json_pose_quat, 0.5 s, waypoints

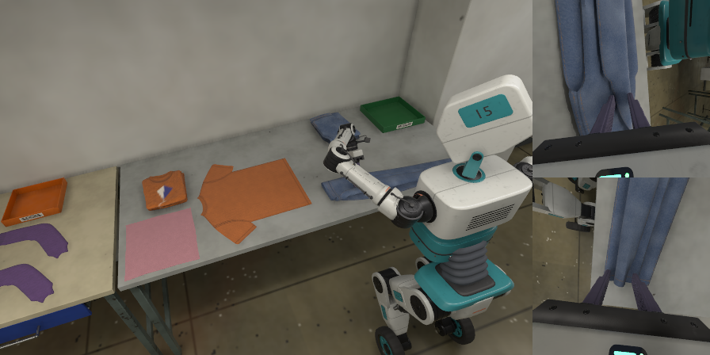R 360 -346 838, 0 0 -100, 100 1 0, 50. L 412 201 834, -57 0 -82, -82 -1 57, 30. Base. Camera -563 867 1936, 72 -17 -67, -29 -95 -8
{"right": {"position": [0.360, -0.346, 0.838], "rotation": [0.000, -0.705, -0.709, -0.001], "gripper": 0.050}, "left": {"position": [0.412, 0.201, 0.834], "rotation": [0.212, 0.678, -0.671, -0.212], "gripper": 0.030}, "base": [0.000, 0.000, 0.000]}

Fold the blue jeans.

{"left": {"position": [0.424, 0.194, 0.853], "rotation": [0.175, 0.689, -0.682, -0.172], "gripper": 0.035}}
